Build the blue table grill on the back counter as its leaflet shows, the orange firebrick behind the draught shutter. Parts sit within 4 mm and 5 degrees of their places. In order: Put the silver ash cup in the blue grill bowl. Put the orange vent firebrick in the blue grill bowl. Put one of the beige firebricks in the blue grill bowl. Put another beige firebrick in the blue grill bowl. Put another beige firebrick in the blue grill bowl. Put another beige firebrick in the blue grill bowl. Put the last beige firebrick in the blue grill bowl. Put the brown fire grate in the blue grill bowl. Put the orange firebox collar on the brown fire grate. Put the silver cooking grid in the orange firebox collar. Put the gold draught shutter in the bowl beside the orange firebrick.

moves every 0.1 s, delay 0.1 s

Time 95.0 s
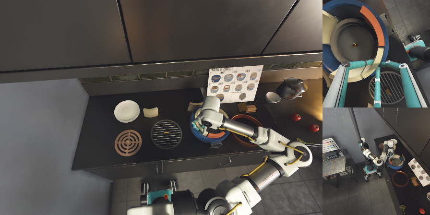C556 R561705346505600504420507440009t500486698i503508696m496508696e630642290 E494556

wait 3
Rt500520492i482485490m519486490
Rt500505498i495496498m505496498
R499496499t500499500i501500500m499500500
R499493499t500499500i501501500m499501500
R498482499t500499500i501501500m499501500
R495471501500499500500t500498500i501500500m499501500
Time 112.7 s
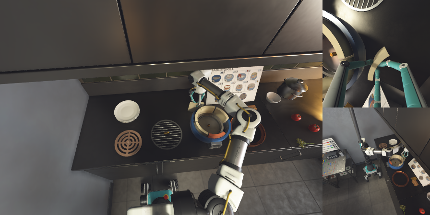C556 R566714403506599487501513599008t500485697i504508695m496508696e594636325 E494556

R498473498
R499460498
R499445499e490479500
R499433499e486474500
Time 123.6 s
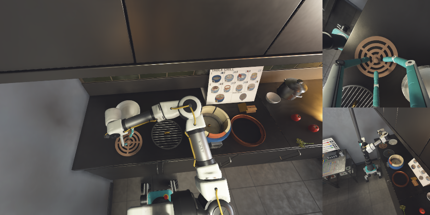C556 R440717334500600499485500599050t500469699i527516699m473516699e529622333 E494556

R501520501
R502527501t500504500i497498500m504498500
R501527501t500504500i497498500m503498500
R500526500t500507498i492495498m509495497e494513503
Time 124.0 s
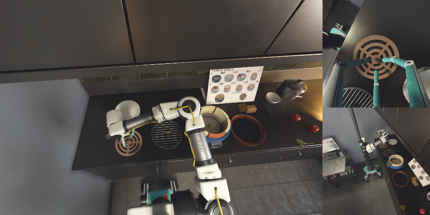C556 R440724335500600500485500599040t500473699i524513699m477513699e529626334 E494556

R499523499t500501500i499500500m501499500
R499515499t500503499i496498499m504497499
Rt500498502i502502502m496502502
R500502499t500498501
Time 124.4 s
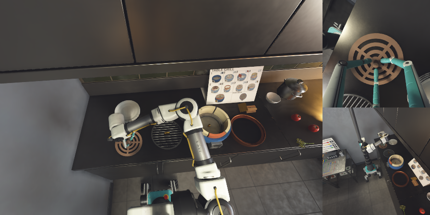C556 R440731335500600500485500599030t500478698i519511698m482510698e528629334 E494556

Rt500498501i502501501m497502501
hold
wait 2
Rt500503500i498498500m503499500
R499500499t500509500i493496500m508496500
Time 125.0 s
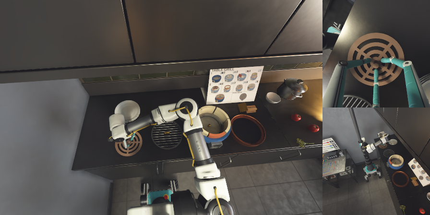C556 R440731335500600500485500599035t500476700i521512700m479512700e528629334 E494556

Rt500512500i490494500m511494500
Rt500502499i498499499m502499499
Rt500509497i489494496m511493496
Rt500520492i476487489m523486489
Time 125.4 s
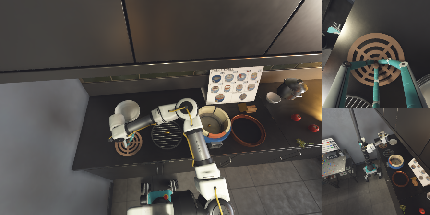C556 R440731335500600500485500599018t500484699i513507699m487508699e528629334 E494556

Rt500528489i467481484m533481484
Rm532481484
R499497499t500527489i468481484m532480483
R499494499t500528488i468481483m532480482
R499486499i467480482m533480482
R501475499t500531486i464478479m536478479
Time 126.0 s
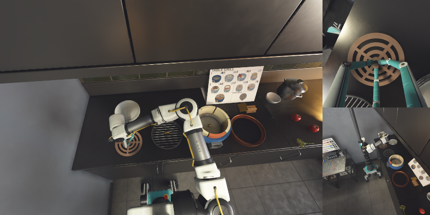C556 R441731335500600500485500599011t500487698i510506698m490506698e528629334 E494556

R510460501
R524448503
R544450507e547473497
R562458510500499499500e563476496
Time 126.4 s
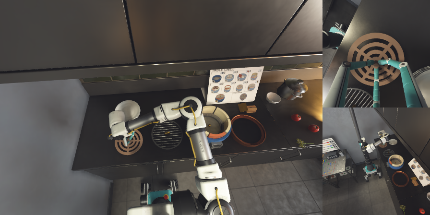C556 R446719336500600500485500599011t500488698i510506698m491507698e538621333 E494556

R574466512e572481494
R579469513500498499500e577486490
R579470513e578490486
R579470513e577493481
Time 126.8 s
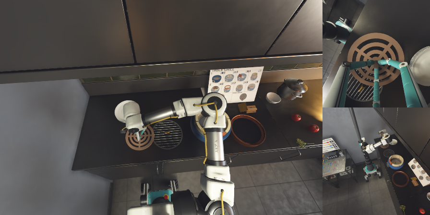C556 R470708340500600501484499599011t500488698i510506698m490507698e563616330 E494556

R578470512500499500500e574497477
R577471512499498499500e573498472
R577470513e569501469
R577471513e565504466
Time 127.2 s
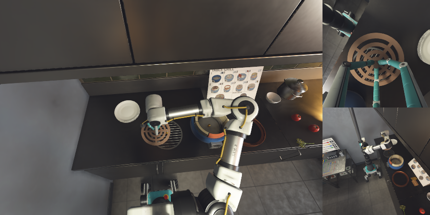C556 R496700345499600500482499598011t500488698i510506698m491507698e587615321 E494556

R577471513500499499500e562508464
R578472512t500530487m535476479e558511462
R579476513500498499500e555515461
R580481513e551519461
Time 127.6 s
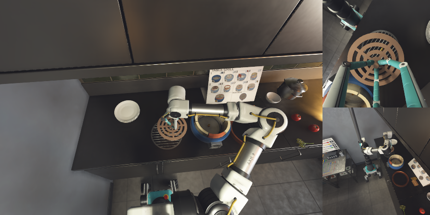C556 R522691350499600500481500598011t500487698i510506698m490506698e607618309 E494556

R581488514e547522461
R581492514500499499500e542524462
R581494514e537524463
R580495513500499499500e532524465
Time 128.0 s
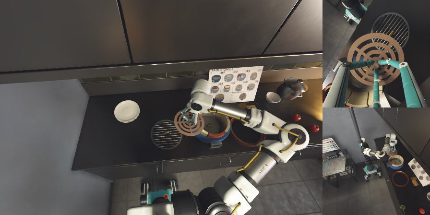C556 R549689356499600500479500598011t500487698i510506698m490506698e622626296 E494556

R576499512500499499500e527525469
R569503511e522522473
R555506509501499498500
R539506506501499498500
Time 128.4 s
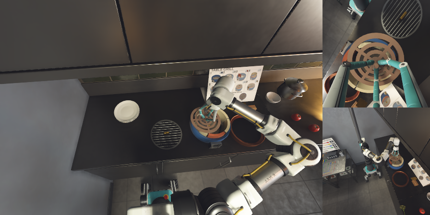C556 R574690360499600500478500598011t500487698i510506698m490506698e629633287 E494556

R521503502
hold
R501496499
hold
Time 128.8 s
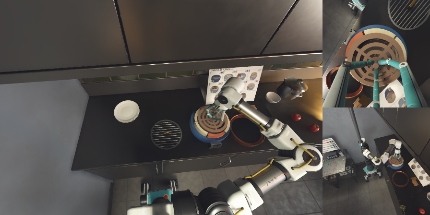C556 R582693362500600500477500597011t500487698i510506698m490506698e630636285 E494556

hold
hold
hold
hold
Rt500530487i465477479m536477479
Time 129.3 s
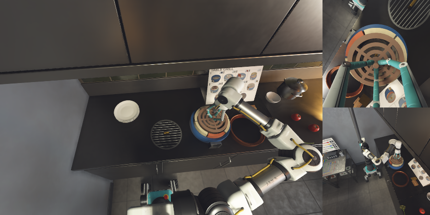C556 R582693362500600500477500597011t500487698i510506698m490506698e630636285 E494556

R498494498
hold
hold
R498496499499500500500
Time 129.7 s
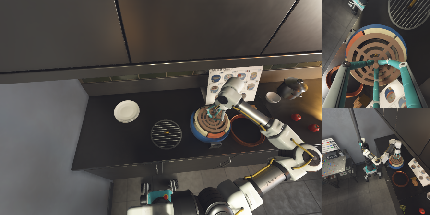C556 R582692362500600501477500597011t500487698i510506698m490506698e630636285 E494556

R499498500498501501500
R499501501
R499502500
R499503499
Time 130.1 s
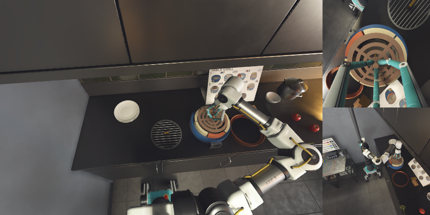C556 R582694362499600499478501598011t500487698i510506698m490506698e630636286 E494556

R499502499
R499502499500500500500
R499502499
R499502498
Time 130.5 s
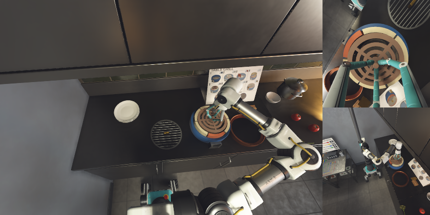C556 R582696363499600498478501598011t500487698i510506698m490506698e630636286 E494556

R498502498
R498502498
R498503498
R499503498
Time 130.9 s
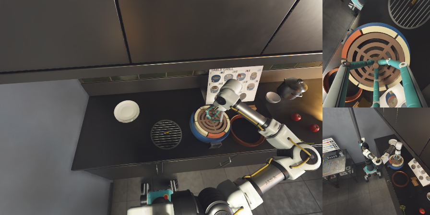C556 R582698362499600498478501598011t500487698i510506698m490506698e630637286 E494556

R499503498
R499502498
R498502498
R498502499
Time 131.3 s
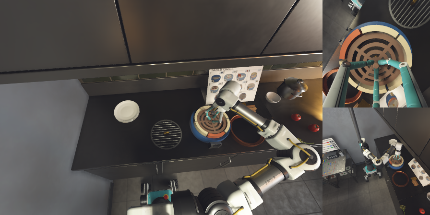C556 R582701362499600498478501598011t500487698i510506698m490506698e631638285 E494556

R498502499
R499502498
R499502498
R499503498
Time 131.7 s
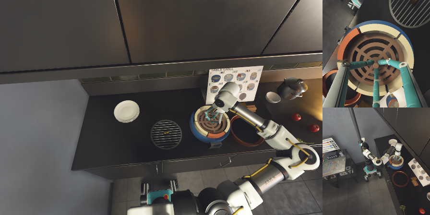C556 R582703362499600498478501598011t500487698i510506698m490506698e631639285 E494556

R498503498
R498503498
R499502498
R499502499t500529488i465476479m535476479
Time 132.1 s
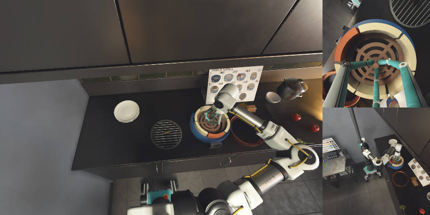C556 R582706362499600498478501598011t500487698i510506698m490506698e631640285 E494556

R499502499
R499502499
R498502498
R499502498
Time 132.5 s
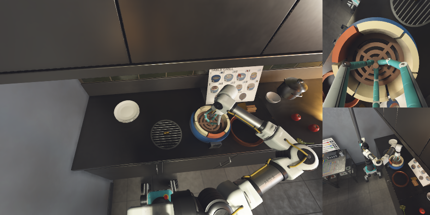C556 R582708362499600498478501598011t500487698i510505698m490506698e631641285 E494556

R499502498
R499502498
R498503498e500498499
R498503498e500500500
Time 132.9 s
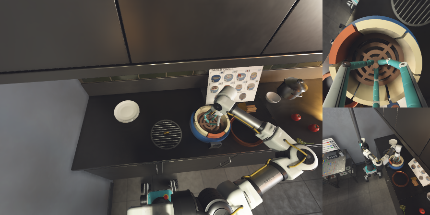C556 R582711362499600498478502598011t500487698i510505698m490506698e631641285 E494556

R498502499
R499502499
R499502499
R499501498
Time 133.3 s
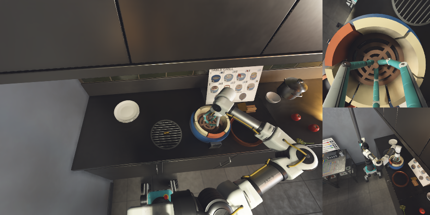C556 R582713363499600498478501598011t500487698i510505698m490506698e631641285 E494556

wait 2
R499500498t500523491i473482485m527481485
Rt500508497i490494496m509493496
R499498498t500499500i501500500m499500500
R499495498t500499500i501500500m499500500
